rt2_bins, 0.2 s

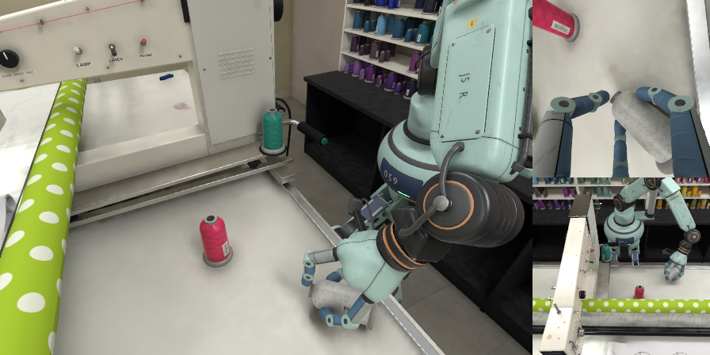R 488 236 788, 36 -40 -84, -57 62 -54, 46, tips 0 -27 146, 29 14 146, -30 15 146. Camera 682 444 1216, -36 -72 -59, -88 46 -4

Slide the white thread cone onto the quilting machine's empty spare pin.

0 131 124 140 128 128 128 199 128 128 128 128 128 128 128 128 128
